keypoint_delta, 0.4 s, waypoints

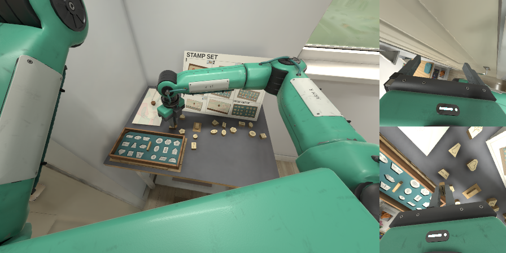R -75 487 398, -1 100 -1, 67 1 74, 13. L -328 -208 40, -66 52 -54, 1 72 70, 110. Base. Head -12 52. Camera 560, 0 79 61, 100 0 0

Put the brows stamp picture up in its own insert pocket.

R359500475512500500488499504 L499501500 B500500500
